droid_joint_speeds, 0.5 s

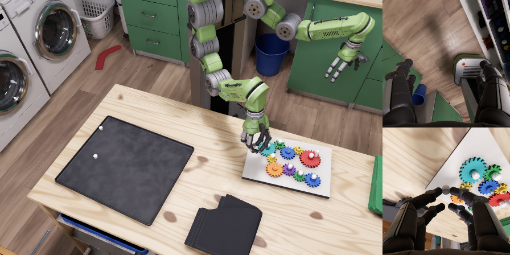R joints 7 -3 46 89 109 159 21, 525 -252 113, 25 -4 -97, 14 99 0, 13, tips 18 -15 146, 18 14 146, -18 11 146, -18 -10 145. L joints 26 -34 89 63 71 -161 136, 397 350 97, 0 0 -100, 0 -100 0, 126, tips 18 74 147, 18 -74 147, -18 -74 147, -18 74 147. Torso joints 641. Base. Camera 1037 -808 1148, -55 30 -78, 52 85 -4

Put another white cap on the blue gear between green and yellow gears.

[-0.35, 0.34, -0.27, -0.13, 0.15, -0.17, 0.16, 1.00, 0.000, 0.000, 0.000, 0.000, 0.000, 0.000, 0.000, 0.000, 0.000, 0.000, 0.000, 0.000, 0.00, 0.00, 0.00, 0.00, 0.00, 0.00, 0.00, 0.00, 0.000, 0.000, 0.000, 0.000, 0.000, 0.000, 0.000, 0.000, 0.000, 0.000, 0.000, 0.000, 0.000, 0.000, 0.000, 0.000]
